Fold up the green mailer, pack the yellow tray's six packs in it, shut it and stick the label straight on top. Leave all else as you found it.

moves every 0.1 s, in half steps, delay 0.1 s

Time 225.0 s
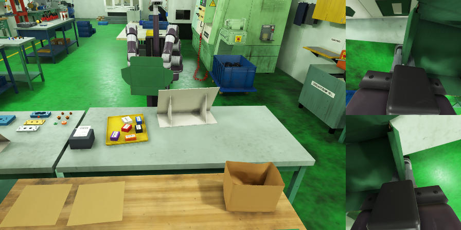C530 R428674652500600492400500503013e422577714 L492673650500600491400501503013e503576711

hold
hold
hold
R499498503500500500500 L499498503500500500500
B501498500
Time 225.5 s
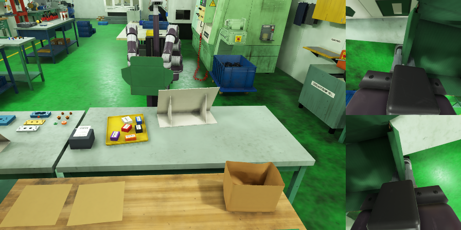C530 R429674652499600492400500504013e422577714 L492673650500600491400500504013e502576711

R501498502 B502491501
B503482502
B505473504
B508465505
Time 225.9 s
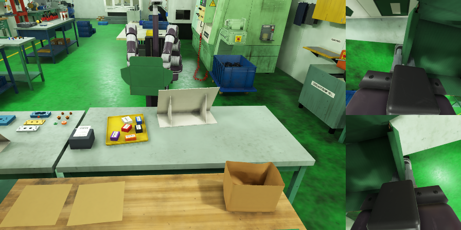C530 R426674651499600492400499503013e418577713 L490673650500600491400500503013e499576711

B509457506
B510450506
B512444507
B514439508
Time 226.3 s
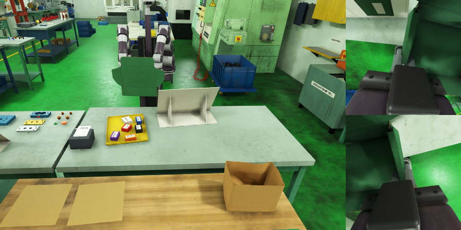C530 R410674648499600492400499502013e402577709 L474673647500600491400500502013e483576708

B514435509
B515432509
B515429509
B515428509
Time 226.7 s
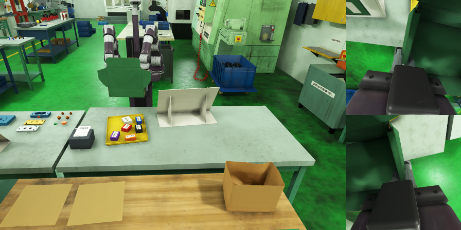C530 R386674641500600492400499499013e377577703 L450673642500600491400500499013e457576704

B515429509
B515431509
B515434509
B514437508
